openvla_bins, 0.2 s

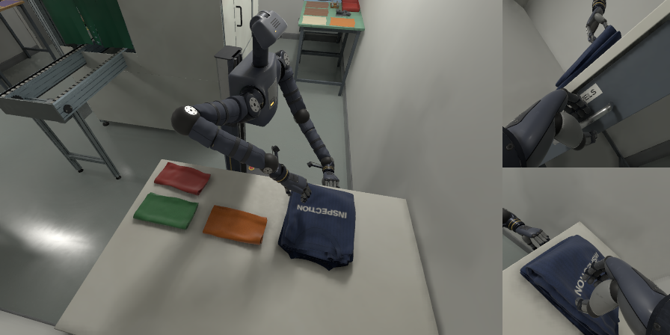R 184 108 987, 9 66 74, 99 3 -15, 36, tips 15 22 124, 21 72 125, 4 72 125, -12 72 122, -28 75 109. L 393 146 1259, -11 99 -12, 8 13 99, 36, tips 15 -21 124, 21 -72 125, 4 -72 126, -12 -73 121, -28 -75 109. Base. Camera 1767, -1 -66 -75

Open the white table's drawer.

128 128 128 128 128 128 94 128 128 128 128 128 128 128 128 128 128 128 128 128 128 128 128 128 128 128 128 128 70 128 124 128 128 132 128 128 133 128 128 132 128 128 132 128 128 128 128
